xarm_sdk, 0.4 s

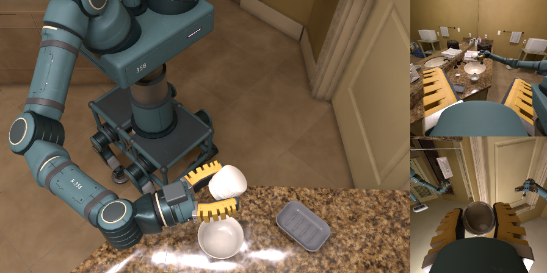R 654 -297 285, 46 88 12, -89 46 0, 49. L 541 195 470, 18 -98 -7, -98 -18 -11, 87. Camera 834 -550 890, -39 42 -82, 72 70 2
right.set_servo_cartesian([654.1, -297.4, 284.8, -0.5, 83.1, 61.8])
right.set_gripper_position(481)
left.set_servo_cartesian([540.6, 195.0, 470.0, -123.2, -82.7, -136.4])
left.set_gripper_position(848)

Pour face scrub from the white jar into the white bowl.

right.set_servo_cartesian([653.8, -298.8, 309.5, -0.1, 78.7, 62.2])
right.set_gripper_position(386)
left.set_servo_cartesian([540.5, 195.2, 470.0, -123.1, -82.7, -136.4])
